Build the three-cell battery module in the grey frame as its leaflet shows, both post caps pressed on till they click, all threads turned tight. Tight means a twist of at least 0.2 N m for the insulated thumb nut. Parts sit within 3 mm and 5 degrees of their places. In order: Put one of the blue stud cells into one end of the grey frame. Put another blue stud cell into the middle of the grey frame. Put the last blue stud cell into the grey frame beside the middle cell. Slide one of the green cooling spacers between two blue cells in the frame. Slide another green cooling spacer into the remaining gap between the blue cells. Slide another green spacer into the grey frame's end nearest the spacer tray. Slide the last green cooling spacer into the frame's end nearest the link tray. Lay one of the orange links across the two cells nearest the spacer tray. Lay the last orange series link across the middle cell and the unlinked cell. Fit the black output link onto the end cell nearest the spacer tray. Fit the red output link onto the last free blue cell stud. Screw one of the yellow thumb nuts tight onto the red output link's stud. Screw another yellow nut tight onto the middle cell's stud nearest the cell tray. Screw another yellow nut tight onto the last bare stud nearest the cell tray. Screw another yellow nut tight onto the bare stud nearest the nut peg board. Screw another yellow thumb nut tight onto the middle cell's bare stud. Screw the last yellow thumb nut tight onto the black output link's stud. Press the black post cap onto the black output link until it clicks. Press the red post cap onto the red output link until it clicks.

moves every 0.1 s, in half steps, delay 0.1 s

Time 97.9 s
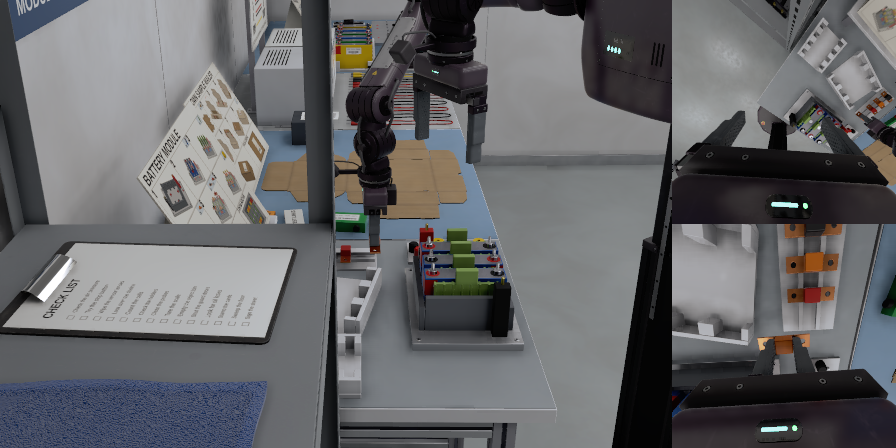C525 R520687630499600500500500600025e551571679 L539601527500600500450500586110e609521498

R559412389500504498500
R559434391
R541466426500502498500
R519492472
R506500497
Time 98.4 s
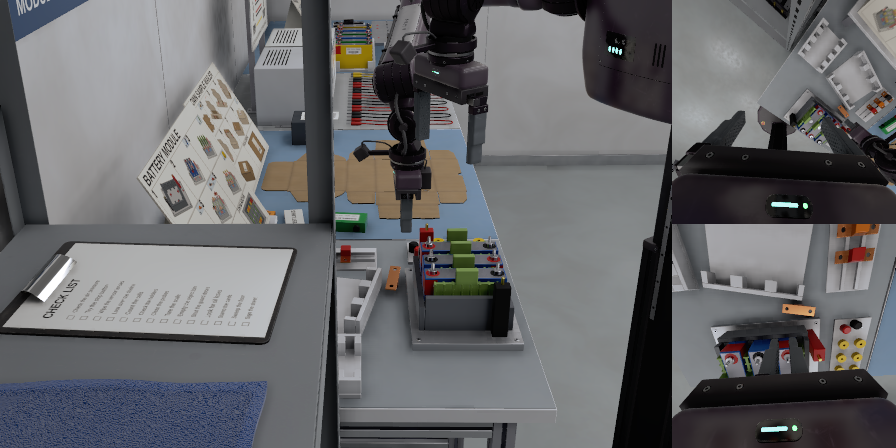C525 R532670605500600500503500600014e545568671 L539601526500600500450500586110e609521499

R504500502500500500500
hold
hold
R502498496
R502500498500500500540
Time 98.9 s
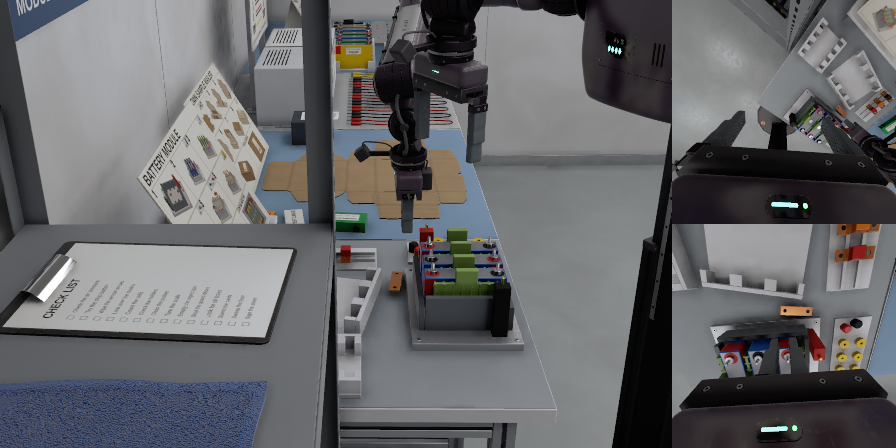C525 R533671606500600500503500600014e545569671 L540601527500600500450500586110e609521499

R502502502500500498540
R501512506501502490540
R499524510500506482540
R495534514499508474540
R492544517497508468540
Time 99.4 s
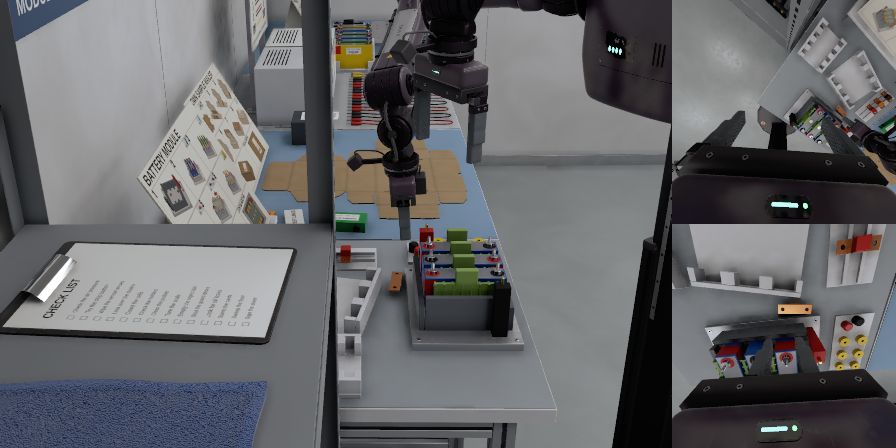C525 R532675607510599500506500600039e544570670 L540601527500600500450500586110e609521499

R492550519496510463540
R492552519496510463533
R492548517495508467500
R494540516497508472500
R497526512498506480500
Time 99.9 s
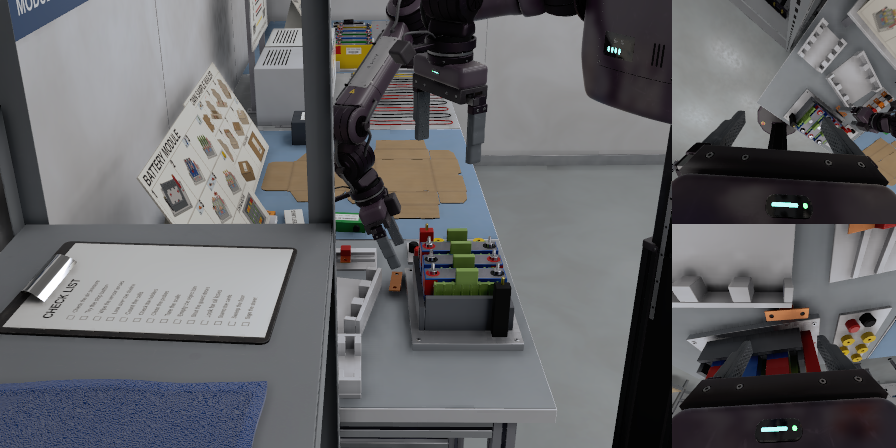C525 R529690613545589493515500599094e540579656 L539601527500600500450500586110e609521499

R501514506499502490500
R502504502 L506498501
R502500500500500500500
hold
R504498500
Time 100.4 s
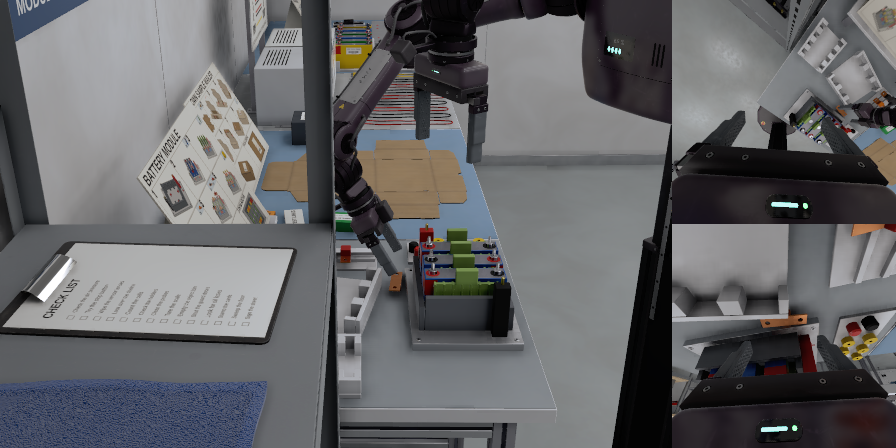C525 R528692614549587492516500599094e539582653 L540601527500600500450500586110e609521499

hold
R502500500500500500500
R502506502
R504516502500498500500
R504528500
R504534498
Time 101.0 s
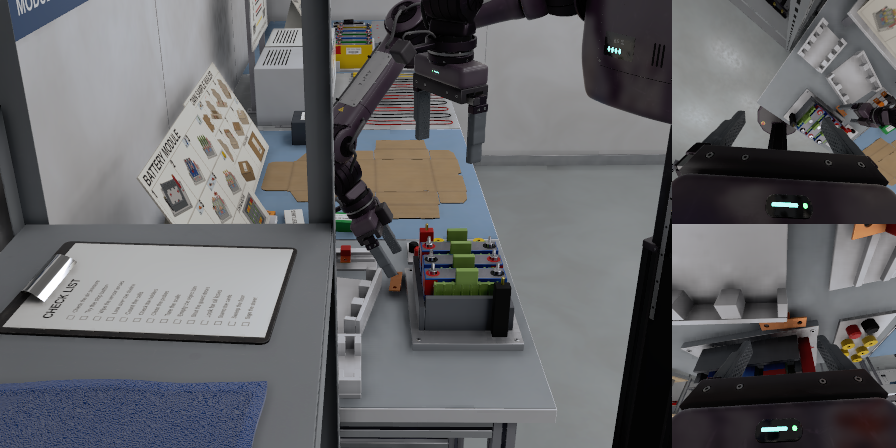C525 R528694614549587492516500599094e539583651 L540601527500600500450500586110e609521499

R504536498
R504532500
R504526500
R504520500
R502512498
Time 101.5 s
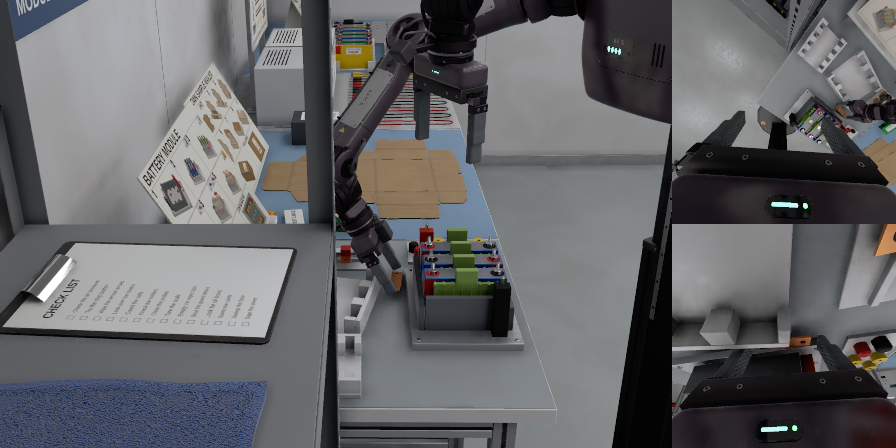C525 R528704614550586492516500599094e540589645 L539601527500600500450500586110e609521499

R502504498
R504500500
hold
R504498500500500500474
hold
